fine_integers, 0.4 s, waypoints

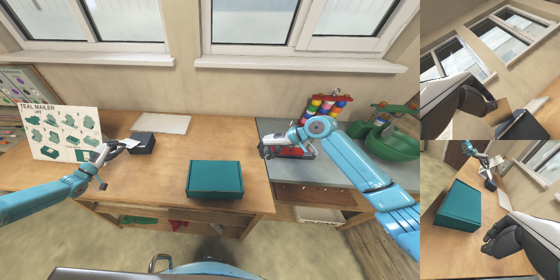R 498 -211 160, 0 0 -100, 48 88 0, 5, tips 15 37 125, 21 57 125, 4 57 125. L 538 433 139, 82 -27 -50, -48 16 -87, 0, tips 16 -43 123, 17 -53 125, 6 -44 66. Base. Head 3 45. Camera 117 4 626, 71 4 -71, 5 -100 0
49766,-21095,16014,-7841,-30406,31,534,1505,3660,12466,2099,5674,12531,413,5713,12508,53797,43263,13855,-13525,18688,-10748,0,1562,-4302,12307,1705,-5332,12502,640,-4376,6609,0,0,0,528,7865

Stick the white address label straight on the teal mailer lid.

49724,-21090,16043,-7843,-30409,38,532,1520,3662,12469,2098,5701,12525,415,5725,12509,48959,39840,18923,-13454,18720,-10812,0,1762,-5502,11807,1905,-4032,11902,639,-4477,6482,7,40,-4,530,7864
